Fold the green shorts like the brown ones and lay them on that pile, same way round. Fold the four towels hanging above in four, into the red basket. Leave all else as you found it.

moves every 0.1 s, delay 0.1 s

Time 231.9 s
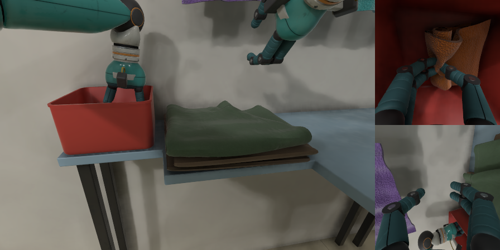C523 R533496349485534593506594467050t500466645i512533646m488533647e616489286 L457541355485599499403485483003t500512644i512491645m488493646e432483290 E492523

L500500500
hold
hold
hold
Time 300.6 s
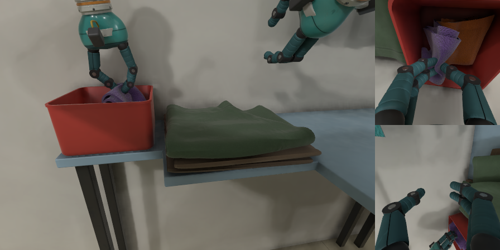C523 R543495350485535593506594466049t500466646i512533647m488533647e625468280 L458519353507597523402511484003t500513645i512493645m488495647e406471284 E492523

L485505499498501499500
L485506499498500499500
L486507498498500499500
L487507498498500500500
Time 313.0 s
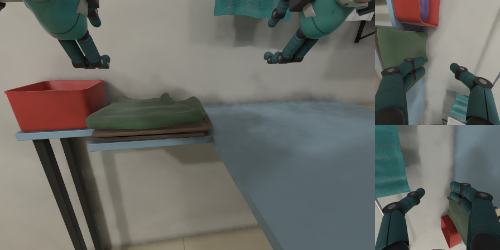C523 R543495350485535593506594466049t500466646i512533647m488533647e625468280 L456496336484535592494406534050t500534646i512467646m488467647e398449276 E492523

B500485500
B500481500
B500477500
B500474500
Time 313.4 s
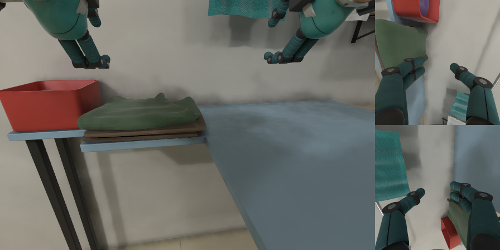C523 R543495350485535593506594466049t500466646i512533647m488533647e625468280 L456495336484534593494406534050t500534646i512467646m488467647e397449276 E492523

B500471500
B500469500
B500467500
B500465500
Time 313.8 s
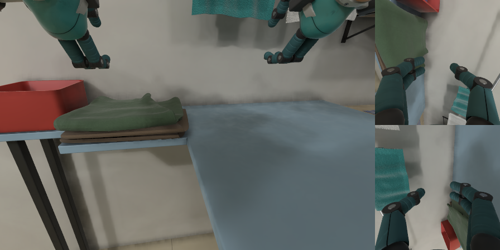C523 R543495350485535593506594466049t500466646i512533647m488533647e627468280 L456495336484535593494406534050t500534646i512467646m488467647e399449276 E492523

B500463500
B500462500
B501462500
B501462500
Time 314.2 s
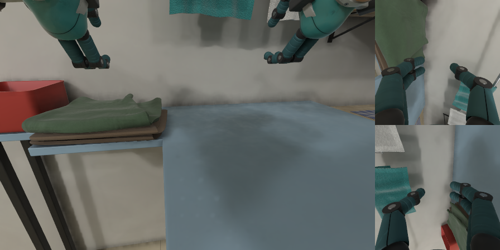C523 R543496350485535593506594466049t500466646i512533647m488533647e625468280 L456495336484535593494406534050t500534646i512467646m488467647e397449276 E492523

B500463500
B500464500
B500465500
B500467500
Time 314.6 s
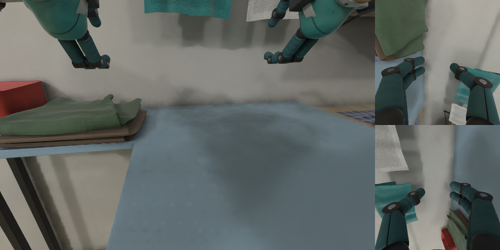C523 R543495350485535593506594466049t500466646i512533647m488533647e626468280 L456495336484534593494406534050t500534646i512467646m488467647e399449276 E492523

B500470499
B500472499
B500476500
B500479501
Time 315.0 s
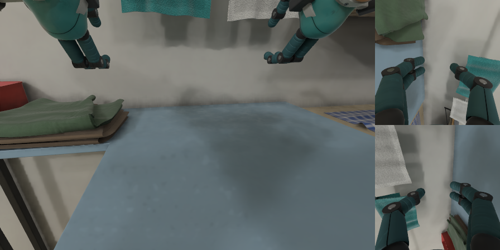C523 R543496350485535593506594466049t500466646i512533647m488533647e626468280 L456495336484535593494406534050t500534646i512467646m488467647e398449276 E492523

B501483500
B501486500
B500491500
B500495500
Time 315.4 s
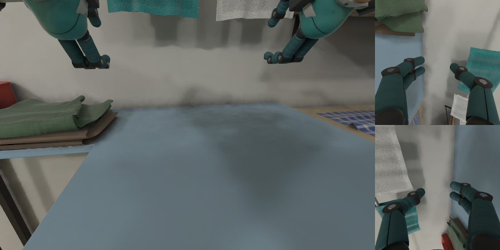C523 R543496350485535592506594466049t500466646i512533647m488533647e625468279 L456495336484535592494406534050t500534646i512467646m488467647e397449276 E492523

hold
hold
hold
hold
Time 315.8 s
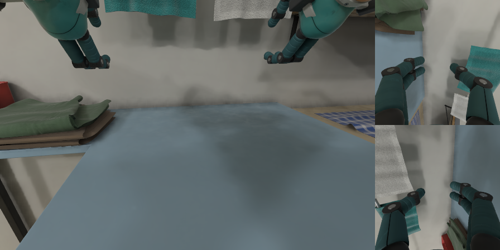C523 R543495350485535593506594466049t500466646i512533647m488533647e625468280 L456495336484535593494406534050t500534646i512467646m488467647e397449276 E492523

hold
R492500503503500501500 L499500505503500500500
R483501508507500501500 L498501511507500501500
R479502511509501501500 L498501514509500502500
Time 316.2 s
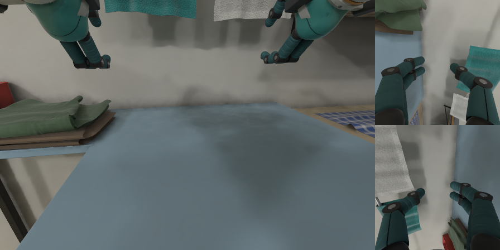C523 R539496351484530594505595470049t500466646i512533647m488533647e622473283 L456495339484530594495405529050t500534646i512467646m488467647e397451276 E492523

R476501512511501501500 L498500516511500502500
R474500513512500502500 L498500518512500501500
R472499514513500502500 L497500520513501501500
R472499516514500502500 L497499521514501502500
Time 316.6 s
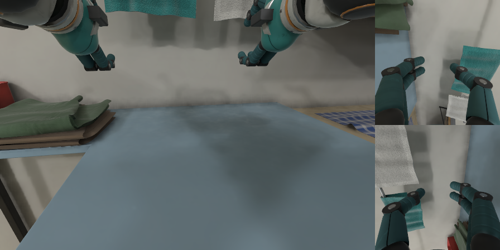C523 R528495357484513598502599487049t500466646i512533647m488533647e612485291 L455495347484513598497401512050t500534646i512467646m488467647e399456278 E492523

R471499518515500502500 L497498521515500503500
R472499519516500502500 L498498522516500502500
R474498520517501503500 L497497522516500502500
R476497520517500503500 L497497522516500502500e511512507
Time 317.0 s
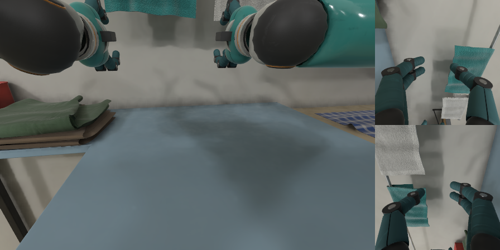C523 R517494364484492598499600508049t500466646i512533647m488533647e602493295 L453493355484492598501400492050t500534646i512467646m488467647e401461280 E492523

R477496520516500502500 L497496522516500502500
R479495520516500502500 L498495522516500502500
R481494520515500502500 L497494520515500502500
R484493519514500502500 L498492518514500502500
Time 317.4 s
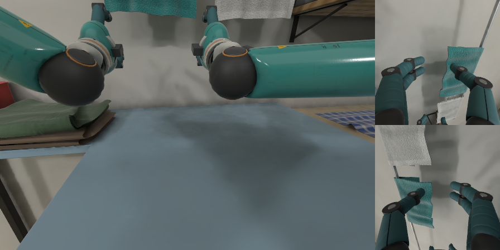C523 R505491373486465593494594534049t500466646i512533647m488533647e586502299 L452490366485465593505406465050t500534646i512467646m488467647e407468284 E492523

R486492518514500502500 L498491517514500502500
R488493517513500501500 L498491516513500502500
R490493516511500501500 L498492515511500502500
R492493513509500501500 L499493512509500501500
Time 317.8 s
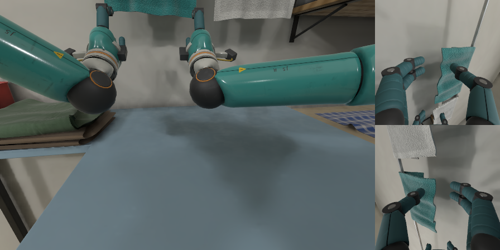C523 R500487381487447584492585552049t500466646i512533647m488533647e575503302 L451486373487447584508415448050t500534646i512467646m488467647e413473286 E492523

R494495511508500501500 L499494510507500501500
R497497506 L499496506504500501500
R499499502
R500499500500500500500
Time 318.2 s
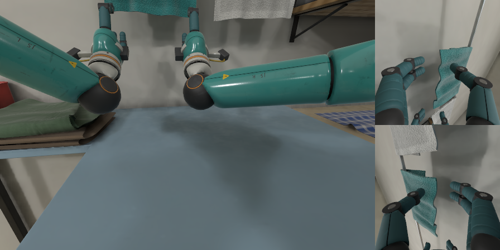C523 R498486383487441580491581558049t500466646i512533647m488533647e570503303 L451484375488441580509419442050t500534646i512467646m488467647e415475287 E492523

L501500499
L500500500
R500498502 L499497502501500500500
R499496504501500501500 L499495503
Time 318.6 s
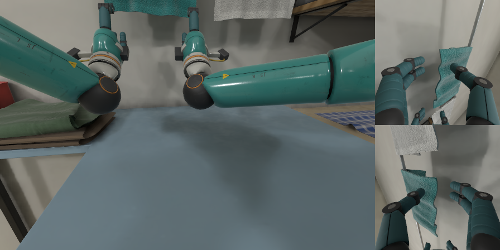C523 R498485384487441580491581558049t500466646i512533647m488533647e570503303 L450483376488441580509419442050t500534646i512467646m488467647e415475287 E492523

R499493506502500501500 L499493505502500500500
R498492507502500500500 L498491506502500500500
R498492507502500500500 L498490506502500500500e504495502
R497492507502500500500 L497490506502500500500e503495502
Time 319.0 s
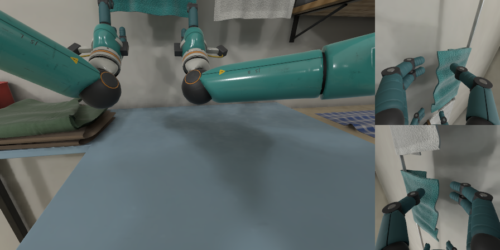C523 R497482386488439578490579560049t500466646i512533647m488533647e568502303 L450480377488439578509421440050t500534646i512467646m488467647e416474287 E492523

R497491507502500500500 L497491506502500500500e503497502
R498492507502500500500 L497492506502500500500
R499493506502500501500 L498492506502500500500
R499495505 L499494504
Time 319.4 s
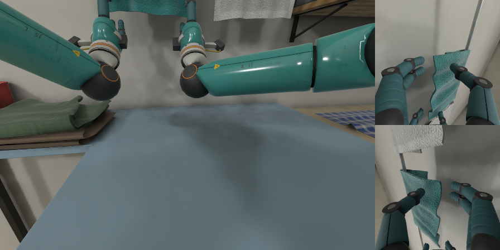C523 R496478389488436576490577563049t500466646i512533647m488533647e565499305 L449476380488436576509423437050t500534646i512467646m488467647e417473288 E492523

L499497502501500500500
hold
L500501500
hold
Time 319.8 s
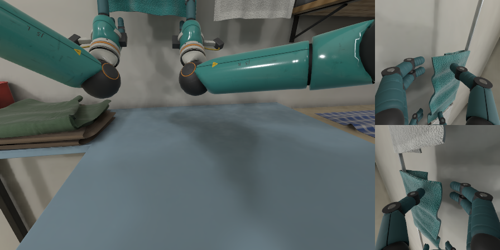C523 R496477390488436576490577563049t500466646i512533647m488533647e564499305 L449475381488435575509424436050t500534646i512467646m488467647e418473288 E492523

Rt500504500i500495500m500495500 Lt500496500i500504500m500504500
R500500501t500505500 L499500500500499501500t500495500i500505500m500505500
R499500501501500499500t500505500i500495500m500494500 L498500501t500495500i500505500m500505500
Rt500505500i500494500m500494500 Lt500495500i500505500m500505500
R500500500500500500500t500505500i500494500m500494500 L499500500499500500500t500495500i500505500m500505500
Rt500505500i500494500m500494500 Lt500495500i500505500m500505500
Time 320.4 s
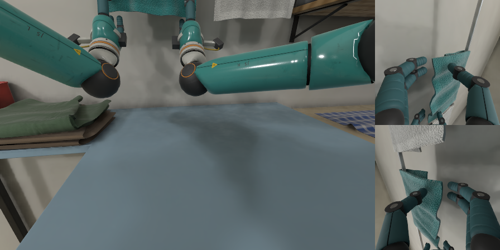C523 R495477390488435575490576564038t500471646i512527647m488527647e563499305 L448475381488435575511424436040t500529646i512472647m488472647e418473288 E492523

Rt500505500i500494500m500494500 Lt500495500i500505500m500505500
Rt500505500i500494500m500494500 Lt500495500i500505500m500505500
Rt500505500i500494500m500494500 Lt500495500i500505500m500505500
Rt500505500i500494500m500494500 Lt500495500i500505500m500505500
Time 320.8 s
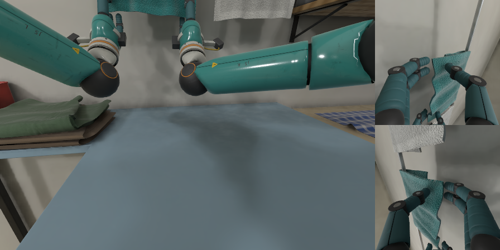C523 R496477390488436576490576564024t500478646i512519647m488519647e564499305 L448475381488436576511423437026t500522646i512479647m488478647e417472288 E492523

Rt500505500i500494500m500494500 Lt500495500i500505500m500505500
Rt500505500i500494500m500494500 Lt500495500i500505500m500505500
Rt500505500i500494500m500494500 Lt500495500i500505500m500505500
Rt500505500i500494500m500494500 Lt500495500i500505500m500505500
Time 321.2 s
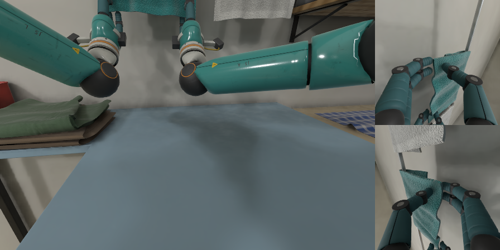C523 R496477390488436576490576564011t500484646i512512647m488512647e564499305 L448475381488436576511423437015t500516646i512484647m488484647e417472288 E492523

Rt500505500i500494500m500494500 Lt500495500i500505500m500505500
Rt500505500i500494500m500494500 Lt500495500i500505500m500505500
Rt500505500i500494500m500494500 Lt500495500i500505500m500505500
Rt500505499i500494499m500494499 Lt500495500i500505500m500505500
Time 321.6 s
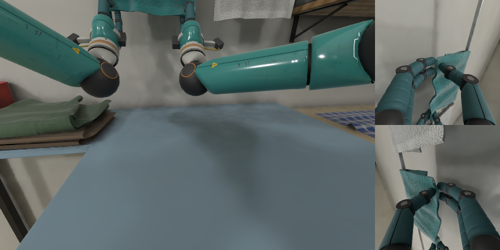C523 R496477390488436576490576564000t500489646i512506647m488506647e564499305 L448475381488436576511423437003t500510646i512490647m488490647e417472288 E492523

Rt500506499 Lt500495500i500505500m500505500
Rt500507497i500493497m500493497 Lt500494500i500506500m500506500
Rt500518491i500485493m500485493 Lt500495499i500507499m500507499
Rt500528483i500477487m500477487 Lt500498499i500508499m500508499
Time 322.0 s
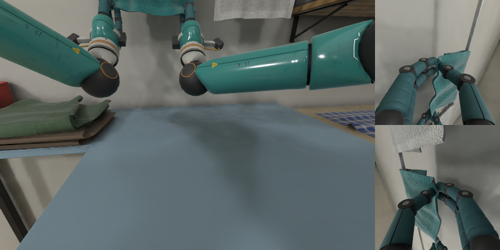C523 R496477390488436575490576564000t500490646i512505648m488505648e564499305 L448475381488436576511423437000t500508647i512492648m488492648e417472288 E492523

Rt500530481i500475485m500475485 Lt500485493i500512495m500512495
Ri500476486 Lt500474486i500519490m500519490
Lt500465478i500525485m500525485
hold
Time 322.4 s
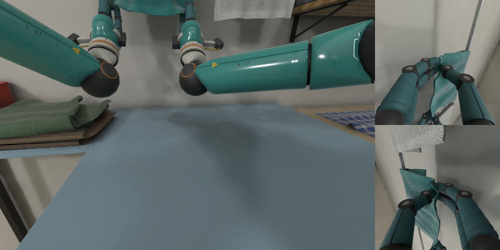C523 R496477390488436575490576564000t500492645i512503647m488503647e564499305 L448475381488436576511423437000t500506647i512495648m488495648e417472288 E492523

Lt500469479
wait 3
R501495494498500500500 L501497495498500500500
R501490489496500499500e516494501 L502493490496500499500
R502487486494500499500 L503490486494500499500
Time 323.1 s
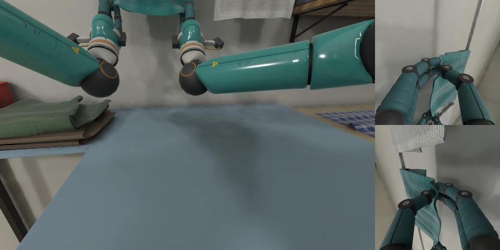C523 R496476389488437577490578562000t500492645i512503647m488503647e567498305 L448474380488438577510422439000t500505646i512496647m488496647e415470287 E492523

R502487485494500499500 L503490486493501499500
R503488484493500499500 L503490485493501499500
R503487484492500500500 L503490485492500499500
R503488483491500499500 L503490485491500499500
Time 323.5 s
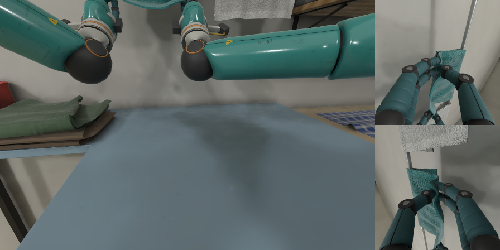C523 R497471382487446583492584554000t500492645i512503647m488503647e575496305 L450470373487447584508415447000t500505646i512496647m488496647e408462284 E492523

R503490483491500499500 L503491485490500499500e489480493
R504491484490500499500 L504491484490500499500e491479493
R504491484489500499500 L504491484490500498500
R503491483489500498500 L504490484489500498500
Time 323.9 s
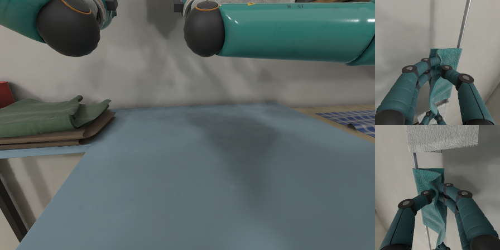C523 R499467375486459590493591541000t500492645i512503647m488503647e581493305 L451467367486460591506408461000t500505646i512496647m488496647e403454281 E492523

R503493482488500498500e509487501 L504491484488500499500
R504492481488500499500 L505491482488500499500
R505491481488500499500 L505492481489500498500
R505492480487500498500 L505492480488500498500
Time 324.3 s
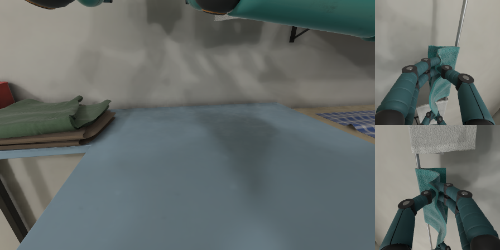C523 R501464367485475596496597524000t500492645i512503647m488503647e584488305 L453464359485477596504403477000t500505646i512496647m488496647e400446277 E492523

R505491479487500498500 L506491479488500498500
R506492478488500499500 L506492479488500499500
R506493478488500499500 L507493479488500499500
R506495478488500498500 L507494478489500498500
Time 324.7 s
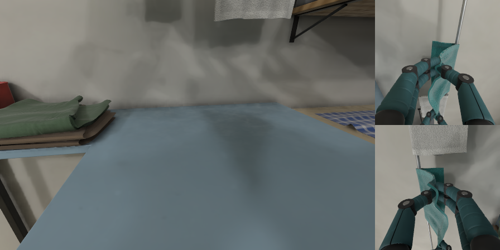C523 R503461359485492598499600508000t500492645i512503647m488502647e585484306 L456461351484493599501400493000t500505646i512496647m488496647e398441274 E492523

R507496477489499498500 L507496478489500498500e501484493
R507497477489500499500e499488503 L507497478489500499500e502483493
R507497477489500499500e497488503 L507497478490500499500e502485494
R506496479490500499500 L507496480491500499500
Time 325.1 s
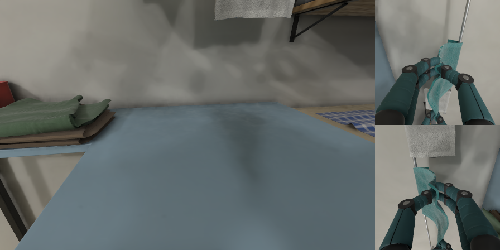C523 R506459350484509598502600491000t500492645i512503647m488502647e585479307 L459460342484510598499400510000t500505646i512496647m488496647e398434271 E492523

R506500481491500499500 L506500481491500499500
R506500482492500499500 L506500482492500499500
R505502483492500499500 L506502484492500499500
R504502484493500499500 L506503485493500499500
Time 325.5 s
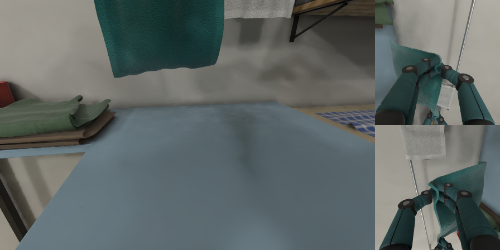C523 R510459340484524596504597476000t500492645i512503647m488503647e583475308 L462459332485524596497403524000t500505646i512496647m488496647e400429269 E492523

R504502487495500499500e502483500 L504502488495500499500
R503502493497501499500e506482499 L502501493497500499500
Re503491499
R500501500499500500500 L500501500
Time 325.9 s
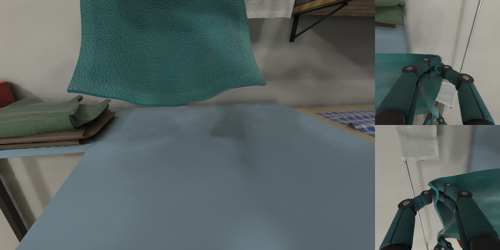C523 R511460335485530594505595471000t500492645i512503647m488503647e584471308 L464460328485530594495405530000t500505646i512496647m488496647e400427269 E492523

hold
hold
hold
hold
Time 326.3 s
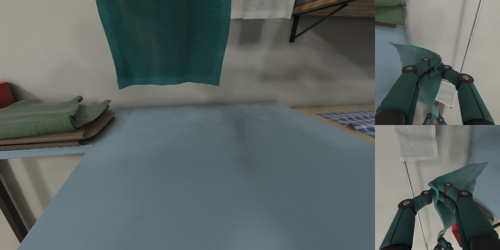C523 R511461335485531594505595470000t500492645i512503647m488503647e584471308 L464461328485530594495405530000t500505646i512496647m488496647e400428269 E492523

hold
hold
hold
hold
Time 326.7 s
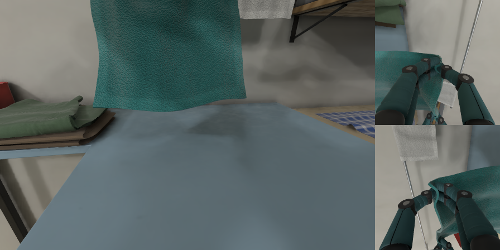C523 R511461335485531594505595470000t500492645i512503647m488503647e584471308 L464461328485530594495405530000t500505646i512496647m488496647e400428269 E492523

hold
hold
hold
hold
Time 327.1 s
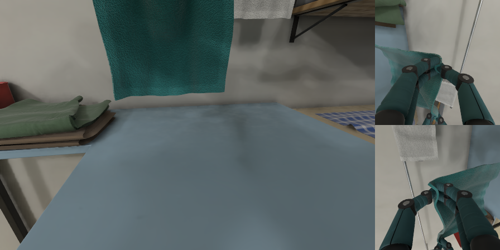C523 R511461335485531594505595470000t500492645i512503647m488503647e584471308 L464461328485530594495405530000t500505646i512496647m488496647e400428269 E492523

hold
hold
hold
hold
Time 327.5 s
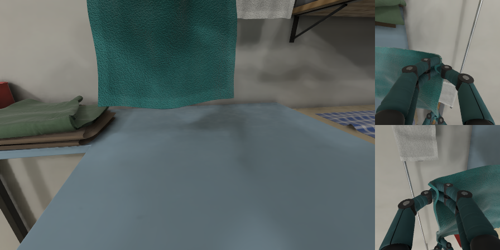C523 R511461335485531594505595470000t500492645i512503647m488503647e584471308 L464461328485530594495405530000t500505646i512496647m488496647e400428269 E492523

hold
hold
hold
hold
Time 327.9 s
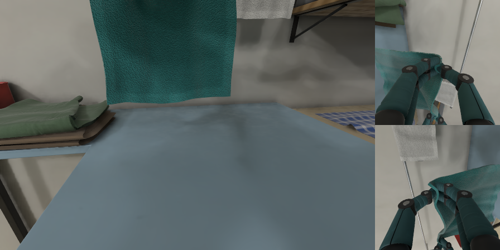C523 R511461335485531594505595470000t500492645i512503647m488503647e584471308 L464461328485530594495405530000t500505646i512496647m488496647e400428269 E492523

hold
hold
hold
hold
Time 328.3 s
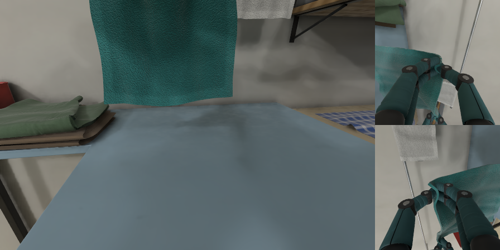C523 R511461335485531594505595470000t500492645i512503647m488503647e584471308 L464461328485530594495405530000t500505646i512496647m488496647e400428269 E492523

hold
hold
hold
hold
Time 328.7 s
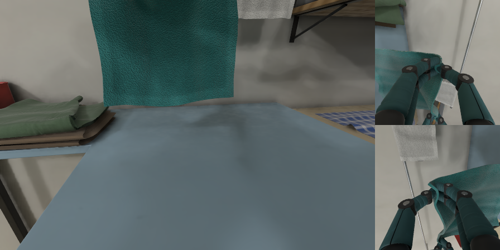C523 R511461335485531594505595470000t500492645i512503647m488503647e584471308 L464461328485530594495405530000t500505646i512496647m488496647e400428269 E492523

hold
hold
hold
hold
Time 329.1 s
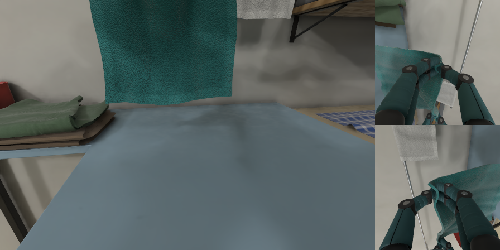C523 R511461335485531594505595470000t500492645i512503647m488503647e584471308 L464461328485530594495405530000t500505646i512496647m488496647e400428269 E492523

hold
hold
hold
hold
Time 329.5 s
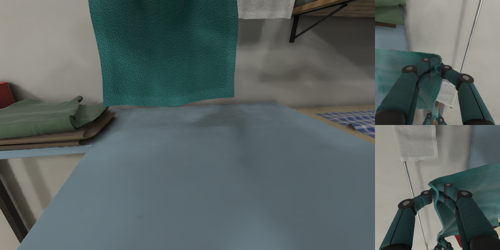C523 R511461335485531594505595470000t500492645i512503647m488503647e584471308 L464461328485530594495405530000t500505646i512496647m488496647e400428269 E492523

hold
hold
hold
hold
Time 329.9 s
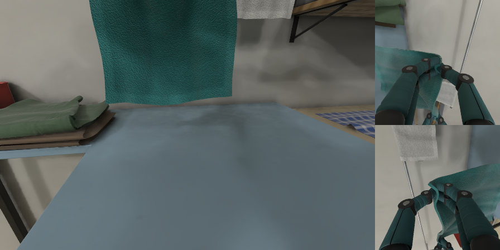C523 R511461335485531594505595470000t500492645i512503647m488503647e584471308 L464461328485530594495405530000t500505646i512496647m488496647e400428269 E492523

hold
hold
hold
hold
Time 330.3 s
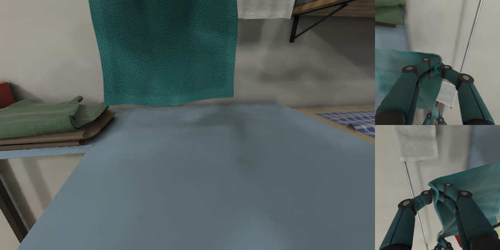C523 R511461335485531594505595470000t500492645i512503647m488503647e584471308 L464461328485530594495405530000t500505646i512496647m488496647e400428269 E492523

hold
hold
hold
hold
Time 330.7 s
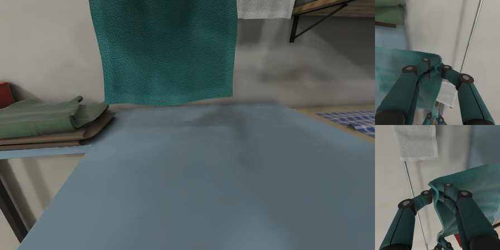C523 R511461335485531594505595470000t500492645i512503647m488503647e584471308 L464461328485530594495405530000t500505646i512496647m488496647e400428269 E492523

hold
hold
hold
hold
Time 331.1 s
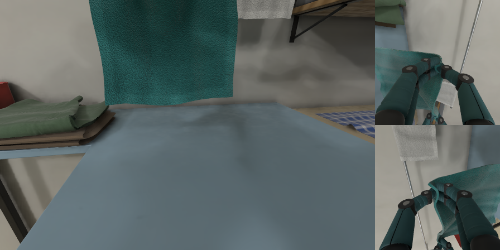C523 R511461335485531594505595470000t500492645i512503647m488503647e584471308 L464461328485530594495405530000t500505646i512496647m488496647e400428269 E492523

hold
hold
hold
hold
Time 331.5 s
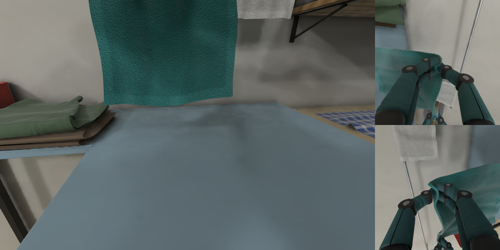C523 R511461335485531594505595470000t500492645i512503647m488503647e584471308 L464461328485530594495405530000t500505646i512496647m488496647e400428269 E492523

hold
hold
hold
hold
